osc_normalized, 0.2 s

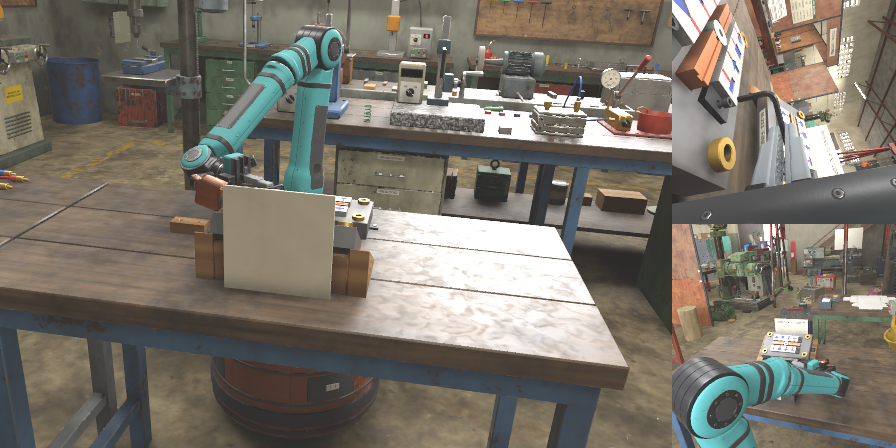R 507 118 97, 30 95 -1, 1 0 100, 5. Base. Camera 1677 691 524, -88 -30 -36, -34 94 5

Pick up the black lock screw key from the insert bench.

[-0.004, 0.001, -0.024, 0.005, -0.017, 0.000, 1.00, 0.000, 0.000, 0.000]
